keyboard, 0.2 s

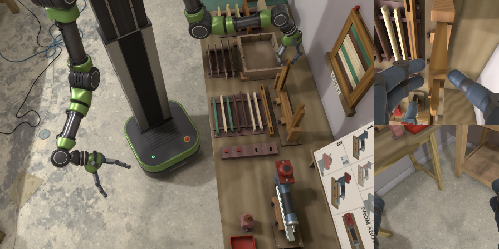R -382 1208 428, 68 56 -48, -61 6 -79, 126, tips 0 -75 146, 12 74 147, -12 74 147. L 398 1147 970, -2 93 -36, 100 4 5, 28, tips 0 23 146, 12 -22 147, -12 -22 147. Base. Camera 1395, -6 87 49, 100 7 0

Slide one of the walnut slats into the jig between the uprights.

L> a1 r30 w6
